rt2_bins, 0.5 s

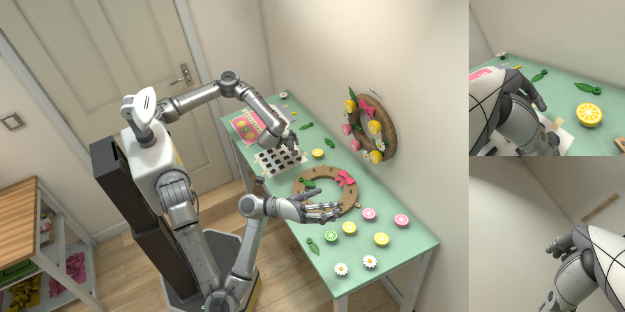R 480 -542 425, 99 -10 -8, -7 -93 37, 104, tips 9 -10 133, 25 112 135, 7 113 135, -11 113 131. L 651 -2 81, 37 -21 -91, -55 -84 -4, 21, tips 15 -25 122, 17 -77 123, 7 -47 80, -11 -44 71. Base. Camera 155 -1113 1301, 13 71 -70, 90 -37 -21

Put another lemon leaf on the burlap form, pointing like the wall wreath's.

0 128 128 128 128 128 128 0 128 128 128 128 128 128 128 128 128 128 128 128 187 205 110 128 129 128 203 128 128 128 128 128 128 128 128 128 128 128 128 128 128 128
